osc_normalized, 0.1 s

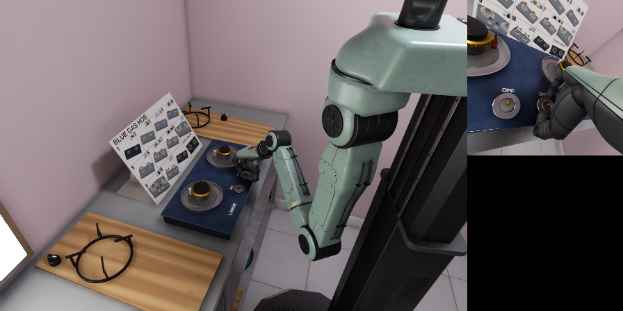R 333 -348 63, 2 0 -100, 77 -64 1, 23, tips 22 27 129, 22 84 131, 8 54 76, -13 52 68. Base. Camera 255 570 865, 11 -79 -61, -99 -15 1

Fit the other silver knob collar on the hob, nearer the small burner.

[0.000, 0.000, 0.000, 0.000, 0.000, 0.000, 0.66, 0.000, -0.019, 0.006, -0.006, 0.019, 0.006, 0.000, 0.000, 0.000, 0.000, 0.000, 0.000, 0.000, 0.000, 0.000]
